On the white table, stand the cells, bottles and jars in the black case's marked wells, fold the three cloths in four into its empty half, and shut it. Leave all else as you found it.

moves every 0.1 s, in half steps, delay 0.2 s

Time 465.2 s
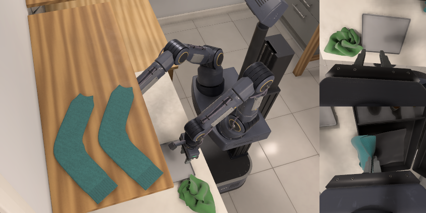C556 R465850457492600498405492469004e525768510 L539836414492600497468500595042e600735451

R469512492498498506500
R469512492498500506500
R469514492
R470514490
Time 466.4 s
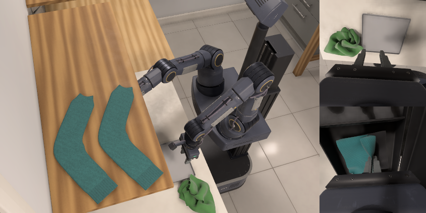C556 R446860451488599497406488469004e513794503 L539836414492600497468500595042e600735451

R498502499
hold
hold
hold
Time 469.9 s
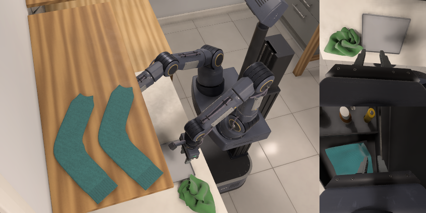C556 R439849444470593477411464471028e516782507 L539836414492600497468500595042e600735451

R516464520
R518472527502506494500e515472507
R520478534504510493500e516472508
R524482535504512493500
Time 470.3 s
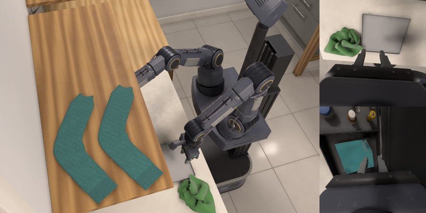C556 R443841448473594479410468472028e519775510 L539836414492600497468500595042e600735451

R523482539504512493500
R523484539502512494500
R523484537502512494500
R523484537504514493500
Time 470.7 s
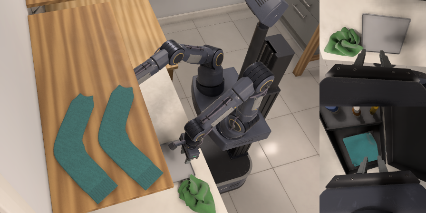C556 R447838456476596484406473479028e522768514 L539836414492600497468500595042e600735451

R523484539504514493500
R523482539504512493500
R525482540504512493500
R525484538504512493500
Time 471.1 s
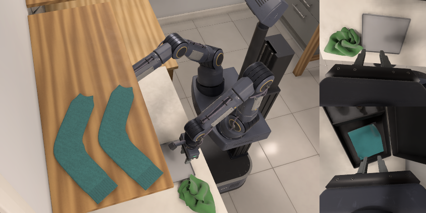C556 R452834464479597488403478488028e525762517 L539836414492600497468500595042e600735451

R523486537503512492500
R523486537503512492500
R522484535504512495500
R519486532503510497500
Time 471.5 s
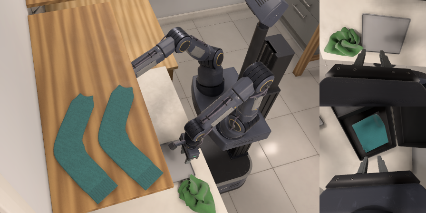C556 R457832472484598492401483496028e528757521 L539836414492600497468500595042e600735451

R517490525503508497500
R512492521501506496500
R508492513501504496500
hold
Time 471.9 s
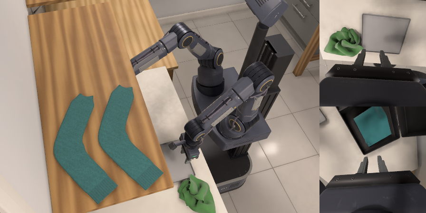C556 R460829477486599495401486502028e531754524 L539836414492600497468500595042e600735451

R503498503
hold
R501498503
hold
hold
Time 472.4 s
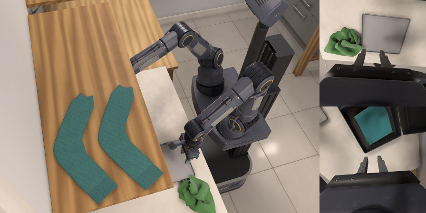C556 R460829478487599496401487503028e531754524 L539836414492600497468500595042e600735451

R501504498500502500500
R500508494500504500496
R499514491501508498500
R498518487499510497491
R495526484499512497500
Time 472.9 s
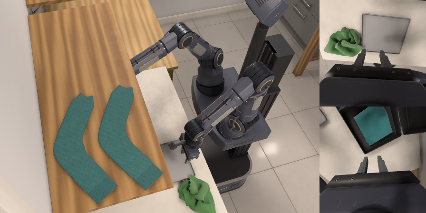C556 R460831476487599496401487506028e530755523 L539836414492600497468500595042e600735451

R494528479499514497491
R496534475499518497500
R494538473499520497496
R494538473499520497500
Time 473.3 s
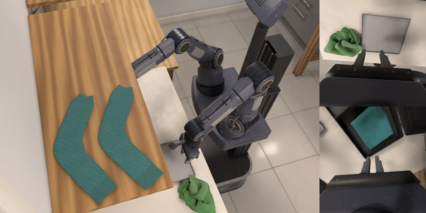C556 R459837472489599497402490517014e527760518 L539836414492600497468500595042e600735451

R494538473499518496497
R494536473499518496500
R492538472497518497495
R493540477497516497500
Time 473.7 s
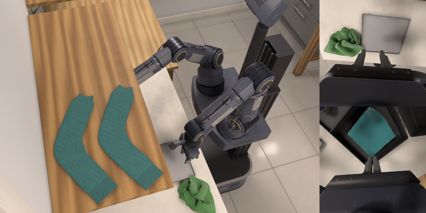C556 R457846465492600498405493531003e524768511 L539836414492600497468500595042e600735451

R495542484499512497500
R499542491500508500500
R501542498
R505536510e502506494
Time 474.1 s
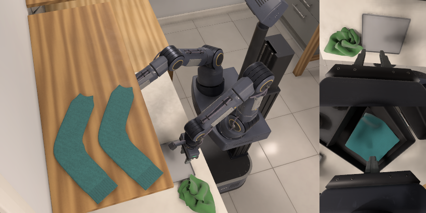C556 R456855461493600498409495540000e521775507 L539836414492600497468500595042e600735451

R511524523
R517512531
R518504535
R516502533
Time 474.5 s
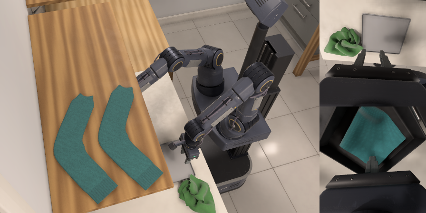C556 R458861465493600498409494541000e522774508 L539836414492600497468500595042e600735451

R514500528
R511500523
R508500515
R504498508
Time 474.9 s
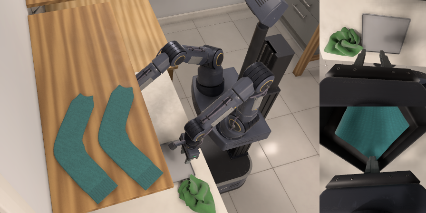C556 R461862471493600498409494541000e524769511 L539836414492600497468500595042e600735451

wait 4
R501500503
hold
R501502503
hold
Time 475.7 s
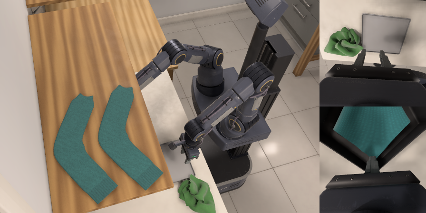C556 R461862472493600498409494541000e524768511 L539836414492600497468500595042e600735451

R502502501
R502502501
R501502503
R501502503
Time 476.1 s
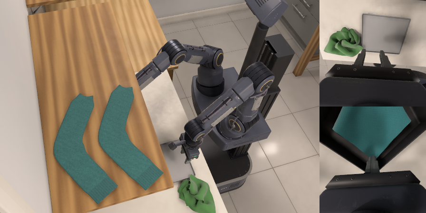C556 R461863472493600498409494540000e524768511 L539836414492600497468500595042e600735451

hold
R502500501
hold
hold
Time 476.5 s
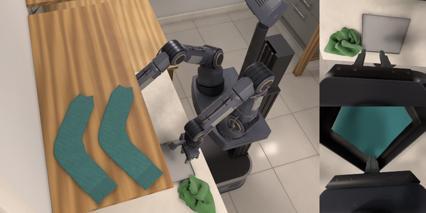C556 R461863472493600498409494540000e523769511 L539836414492600497468500595042e600735451

R501486503
R501470503
R501454503
R501444503498498499510
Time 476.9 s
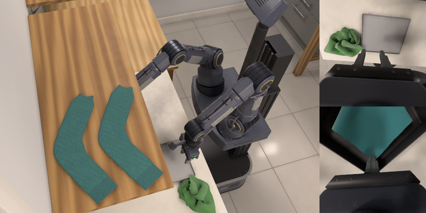C556 R461862472493600498409494540000e524767512 L539836414492600497468500595042e600735451

R506442513492494499506
R513448525487490502508
R517456537480486504500
R519466542473482504500
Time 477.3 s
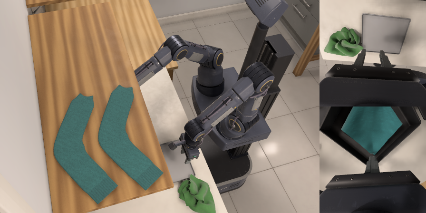C556 R462850473493600494408496538010e527760519 L539836414492600497468500595042e600735451

R519472549472482503508
R520472547473482504507
R522470547473480504500
R523468546473480504504
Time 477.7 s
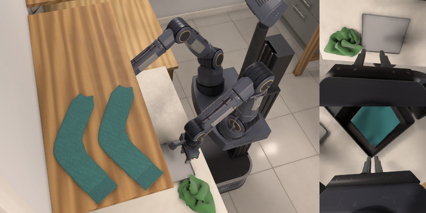C556 R465843482492596474404499526013e529750538 L539836414492600497468500595042e600735451

R522468547472482503500e513484580
R522470547472482501503
R525474546472480501500
R526478542472482501500
